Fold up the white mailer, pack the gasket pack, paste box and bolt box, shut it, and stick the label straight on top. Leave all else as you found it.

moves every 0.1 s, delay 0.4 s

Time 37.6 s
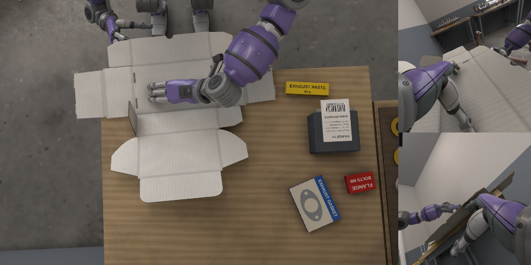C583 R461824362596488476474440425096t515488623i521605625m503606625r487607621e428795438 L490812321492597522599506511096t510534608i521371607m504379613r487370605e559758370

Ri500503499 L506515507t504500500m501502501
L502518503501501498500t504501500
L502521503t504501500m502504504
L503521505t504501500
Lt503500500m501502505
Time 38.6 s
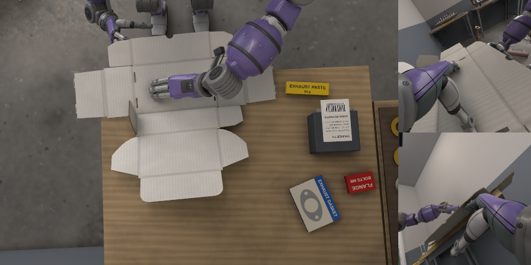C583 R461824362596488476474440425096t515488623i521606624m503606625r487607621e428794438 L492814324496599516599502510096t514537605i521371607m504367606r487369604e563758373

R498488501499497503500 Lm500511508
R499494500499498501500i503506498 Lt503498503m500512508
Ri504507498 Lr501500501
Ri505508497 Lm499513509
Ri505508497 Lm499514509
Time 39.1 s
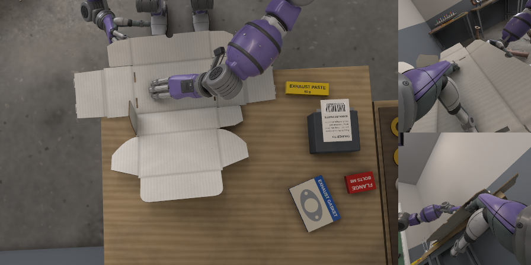C583 R460821363598491480479439424096t515488623i519602625m503606625r487607621e426794442 L492814324496599516599502510096t515537605i521371607m504366606r487369604e563758373

Lt503497503m499515509
Ri505507498
R500498499i505507498 Lm499516509r500501500
R498492496499497503500i505507497 Lm499517510
R496485492499494506500i505507497
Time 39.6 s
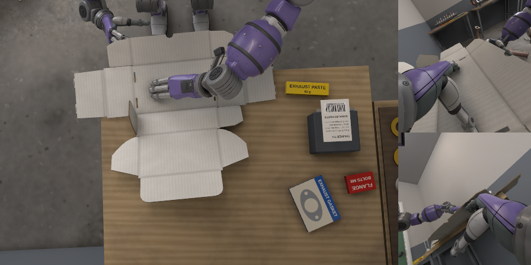C583 R460820363598491481479439424096t515488623i520605624m503606625r487607621e426794442 L492814324496599516599502510096t515537606i521371607m505366606r488369605e563758372

R495482491502493507500 Lm499518510r499500500
R496482493507493506500i505508497 L505519506m499519510
R497484495511494504500
R498486496513496504500m501501500 Lm499520510
R499487496514497504500i502507497 Lm499521510
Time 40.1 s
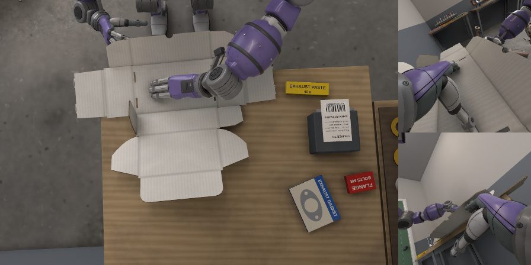C583 R459816361599498488489439422096t515488623i521604625m503606625r487607621e422793443 L492814323496599516599503510096t515537605i521371607m504366606r488369604e563758373

R499488495514497503500i501506497e478491509
R499491496510498502500i500505497 Lm499522511
Ri499505498m501502499
R500499498i499506497 Lt502496504m499523511
R500500498500500500500i498506497m501504499
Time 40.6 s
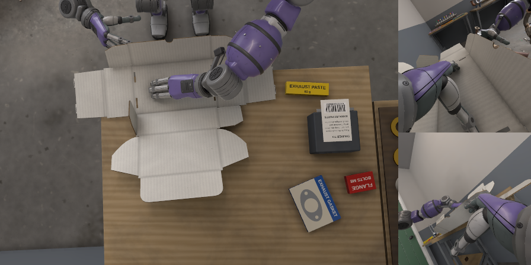C583 R458809360600507497500459409096t515488623i524607624m504605626r487607621e411789449 L492814324496599516599503510096t515537605i521371607m504367607r487369604e563758372

Rm501504499 Lm499524511
Ri498505498
Rm501505499 Lm500525511
R500496496505499501500i499504498 Lm500526511
R499491494511497502500 Lm500526510
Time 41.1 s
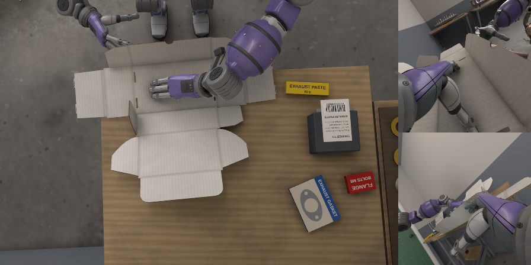C583 R458807360600508498501463407096t515488623i522607624m504604626r487607621e409788450 L492814324496599516599503510096t515537605i521371607m504367607r487369604e563758373

R499487493515496503500m501505499 Lm500527510
R499487493515496503500i499501500
R499487492515496503500 Lm500527511
R499486491515495502500i500499500 Lm500528511
R499484485514495502500i500498500m502505498
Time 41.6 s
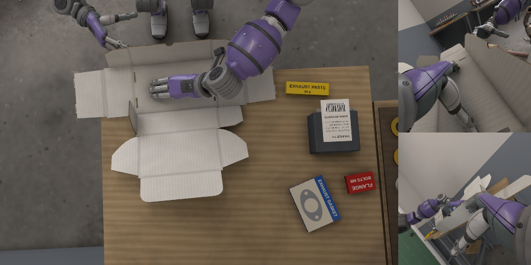C583 R457804359599510503505476403096t515488623i521609622m504605626r487607621e402785450 L492814324495599516599503510096t515537605i521371607m504367607r487369604e563758373

R500482479510495502500i501497501 Lm500529511
R500482475506496501500m502506498e478491467
R501485474
R502494474m501506499 Lm500530511
R502501474 Lm500530510
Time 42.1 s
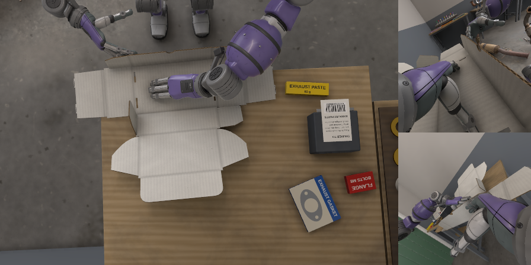C583 R457796354598512514514502401096t515488623i520607623m504605625r487607621e385778441 L492814324495599516599503510096t515537605i521371607m504367607r487369604e563758373

R501504480
R500504490499500501500m499498501r500504499 Lt502495504m500531510
R499504510496502501500m499496501r500505499
R499505528492506501500m499496501r500506499 Lt501495504m499528510
R501512534490509500500 Lm499526510
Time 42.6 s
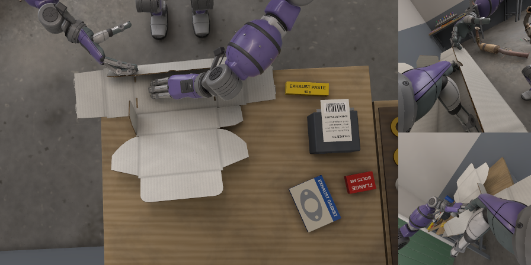C583 R458792343598511516516504401096t515488623i521606624m505611624r488603622e383778429 L492814323495599516599503510096t515537605i521371607m504369607r487369604e563758373

R502520530488510499500
R503524521486510498500r499500500 Lm499524510
R503524515485509497500r500498500 Lm499522510
R504522512485508496500m499500500r500498500
R503521510485508496500e538510509 Lt501495504m498520510
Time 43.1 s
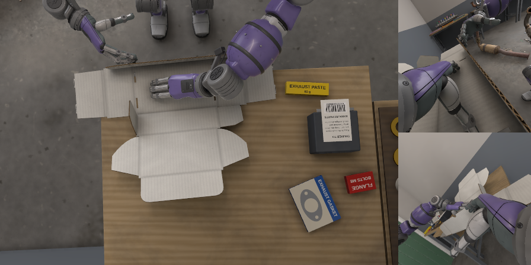C583 R458796355599513503505490401096t515488623i521606624m505606625r488609621e392781447 L492814324494599516599504510096t515537605i521371607m504373608r487369604e563758373

R494519505485507497500e522508498 Lm498519510
R482516498486505497500e509508487 Lm498518510
R469510492490501499500e497506481 Lm498518510
R463505490495498501500e487504480 Lm498517510
R472497484498496502500 Lm498516509
